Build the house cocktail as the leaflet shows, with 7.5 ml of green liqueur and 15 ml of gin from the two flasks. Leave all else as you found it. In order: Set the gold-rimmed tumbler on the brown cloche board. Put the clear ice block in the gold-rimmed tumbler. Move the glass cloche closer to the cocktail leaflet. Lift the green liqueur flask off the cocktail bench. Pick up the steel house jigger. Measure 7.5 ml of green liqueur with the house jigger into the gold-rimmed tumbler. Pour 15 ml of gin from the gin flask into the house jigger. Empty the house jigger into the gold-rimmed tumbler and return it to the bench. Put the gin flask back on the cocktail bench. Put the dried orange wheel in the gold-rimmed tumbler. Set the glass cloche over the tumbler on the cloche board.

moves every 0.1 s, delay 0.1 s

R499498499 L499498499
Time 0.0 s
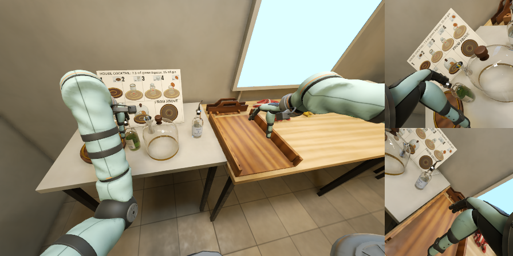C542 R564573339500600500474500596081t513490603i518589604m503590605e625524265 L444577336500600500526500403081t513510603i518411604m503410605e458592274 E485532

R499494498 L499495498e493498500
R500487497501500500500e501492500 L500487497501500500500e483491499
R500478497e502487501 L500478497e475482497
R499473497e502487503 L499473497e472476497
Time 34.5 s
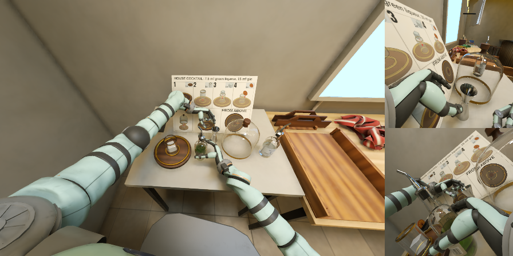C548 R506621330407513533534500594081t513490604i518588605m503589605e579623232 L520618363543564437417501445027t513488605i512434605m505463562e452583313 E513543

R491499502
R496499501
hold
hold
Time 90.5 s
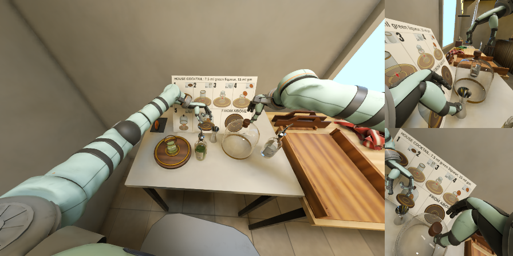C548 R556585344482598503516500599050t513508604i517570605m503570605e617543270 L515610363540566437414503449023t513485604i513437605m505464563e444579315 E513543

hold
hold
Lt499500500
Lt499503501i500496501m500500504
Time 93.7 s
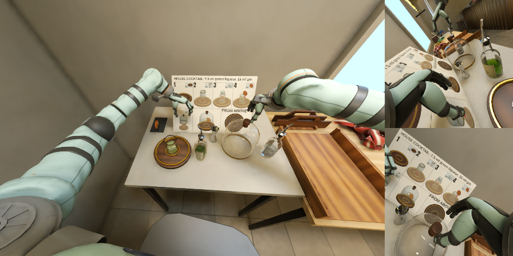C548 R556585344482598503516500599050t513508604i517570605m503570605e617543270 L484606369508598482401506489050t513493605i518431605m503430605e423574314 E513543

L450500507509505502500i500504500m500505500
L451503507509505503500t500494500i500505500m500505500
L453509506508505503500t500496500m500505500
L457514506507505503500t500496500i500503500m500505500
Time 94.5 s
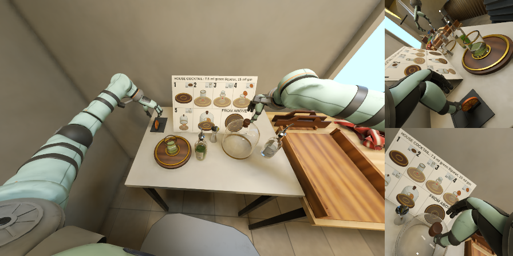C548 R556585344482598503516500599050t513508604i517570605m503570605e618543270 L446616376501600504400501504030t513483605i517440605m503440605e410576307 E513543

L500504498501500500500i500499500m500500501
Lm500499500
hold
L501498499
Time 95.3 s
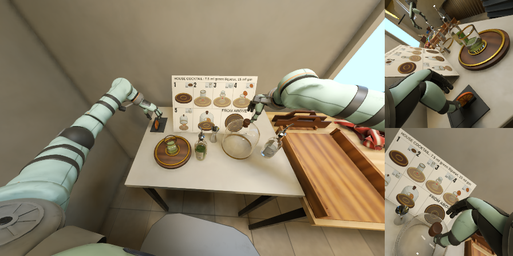C548 R556585344482598503516500599050t513508604i517570605m503570605e617543270 L446620376501600504400501505029t513481605i518440605m504440605e410578306 E513543

L501515499t500492499i500504500m500501500
L501515499t500497500i500504500m500504500
L501512499t500499500i500502500m500502500
L501507499t500496499i500504499m500503499
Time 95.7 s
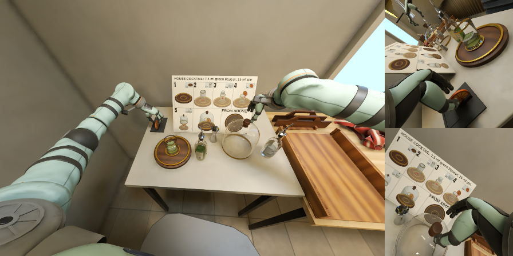C548 R556585344482598503516500599050t513508604i517570605m503570605e617543270 L446626376500600504400500505020t513475604i517443605m504442605e412580307 E513543

L500503499t500499500i500502500m500503500
L500500499t500499500m500501500
Lt500502501m500501501
Lt500499500
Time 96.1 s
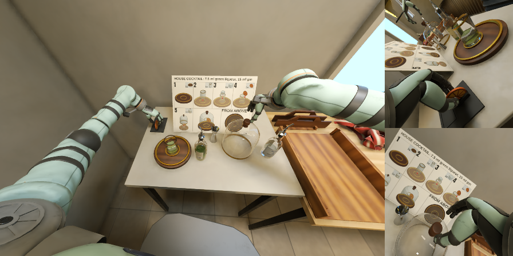C548 R556585344482598503516500599050t513508604i517570605m503570605e618543270 L446629376500600504400500505016t513474604i517446605m504445605e413581307 E513543

Lt500495499i500503499m500502499
Lt500497500i500504500m500505500
Lt500497501m500505500
Li500503501
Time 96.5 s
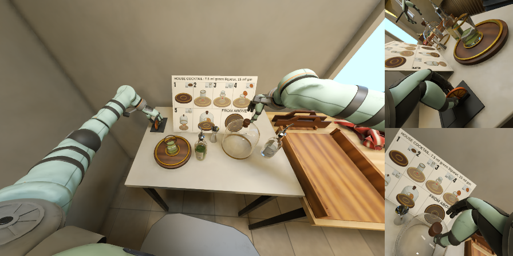C548 R556585344482598503516500599050t513508604i517570605m503570605e618543270 L446629376500600504400500505012t513472604i517448605m504447605e413581307 E513543

Lt500497500i500504500m500505500
Lt500495500i500505500m500505500
Lt500495500i500506500m500505500
Lt500496500i500505500m500506500
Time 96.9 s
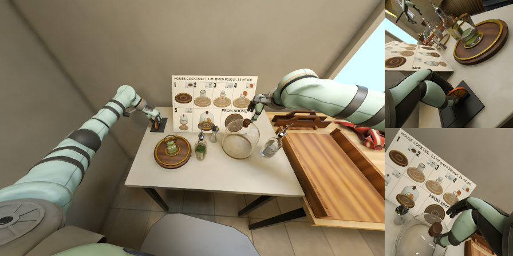C548 R556585344482598503516500599050t513508604i517570605m503570605e618543270 L446629376500600504400500505004t513469604i517453605m504453606e413581307 E513543

Lt500498499i500502499m500501499
Lt500493497i500503498m500502498
Lt501488495i500505497m500502497
Lm500503498
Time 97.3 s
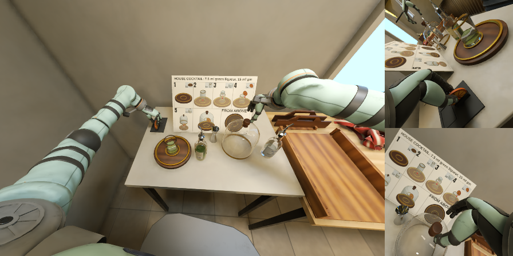C548 R556585344482598503516500599050t513508604i517570605m503570605e617543270 L446629376500600504400500505001t513468605i518455605m503455605e413581307 E513543

Li499507497m500504498
hold
hold
hold
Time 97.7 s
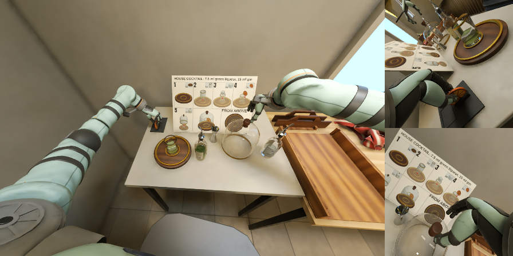C548 R556585344482598503516500599050t513508604i517570605m503570605e617543270 L446629376500600504400500505000t513467604i517455605m503454605e413581307 E513543

hold
L501499499
hold
hold
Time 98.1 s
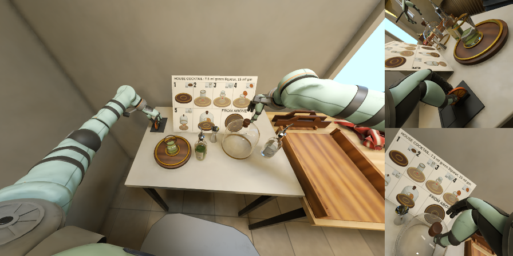C548 R556585344482598503516500599050t513508604i517570605m503570605e618543270 L447629376500600504400500505000t513467604i517455605m503454605e413581307 E513543

hold
L500495498
L500491498
L501483498
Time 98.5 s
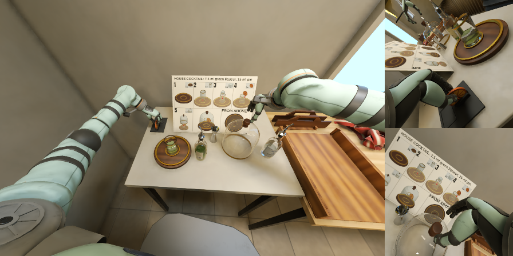C548 R556585344482598503516500599050t513508604i517570605m503570605e617543270 L447628376500600504400500505000t513467604i517455605m503454605e413581307 E513543

L502474498
L506463494501495500500
L511457488500490500500
L516463482500486500500
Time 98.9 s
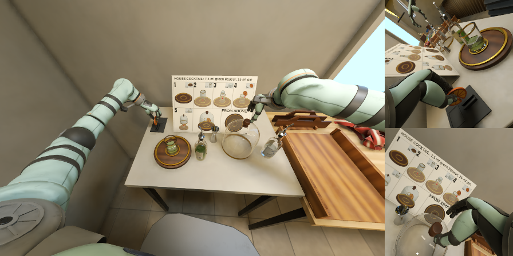C548 R556585344482598503516500599050t513508604i517570605m503570605e617543270 L448618375499600505400499501000t513467604i517455605m503455605e409578306 E513543

L520473479500483499500
L522482478500481499500
L522488479500481499500
L522491480500481499500
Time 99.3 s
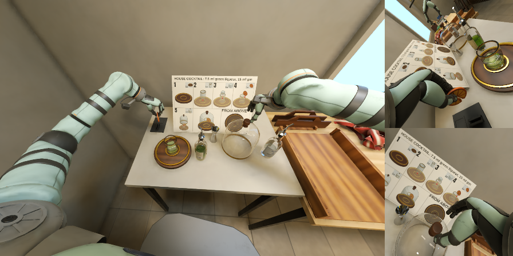C548 R556585344482598503516500599050t513508604i517570605m503570605e618543271 L456605368498600505403499477000t513467604i517455605m503455605e399575300 E513543

L521492479499481499500
L519493479499482499500
L517493480500482499500
L516493481500481500500
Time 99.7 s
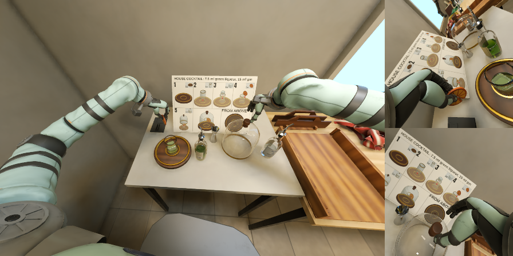C548 R556585344482598503516500599050t513508604i517570605m503570605e617543270 L466602358497600504415500447000t513467604i517455605m503455605e394573297 E513543

L515492481499481500500
L514492482499482499500
L512492483500482499500
L511493483500481500500
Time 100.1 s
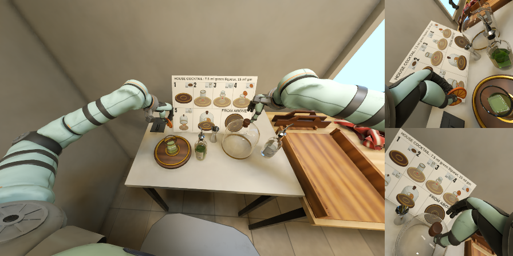C548 R556585344482598503516500599050t513508604i517570605m503570605e617543271 L472600351496600503431500427000t513467604i517455605m503455605e394571298 E513543

L510493483500481500500
L508493483500482499500
L508494484499482500500
L508496484499481500500
